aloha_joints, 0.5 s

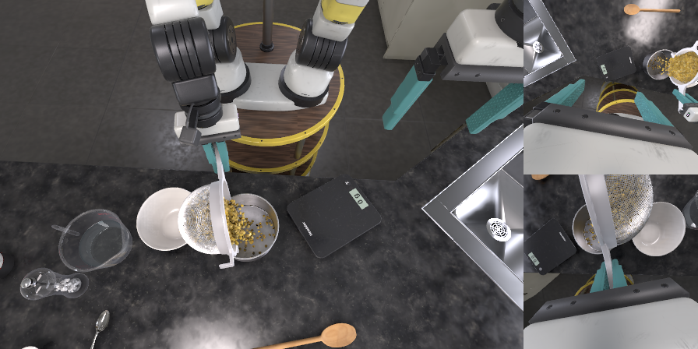R joints 3 0 17 120 -8 51 6, 481 -83 206, 19 9 -98, 21 -98 -5, 10. L joints -4 7 -6 70 -9 102 -4, 500 246 424, 0 0 -100, 0 -100 0, 110. Camera 734 11 727, -41 -1 -91, -5 100 1
[-0.063, 0.124, -0.108, 1.223, -0.151, 1.785, -0.076, 1.00, 0.047, -0.007, 0.298, 2.089, -0.141, 0.889, 0.108, 0.09]

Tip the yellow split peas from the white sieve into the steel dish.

[-0.063, 0.124, -0.108, 1.223, -0.150, 1.786, -0.076, 1.00, -0.037, 0.013, 0.381, 2.108, -0.400, 0.912, 0.359, 0.00]
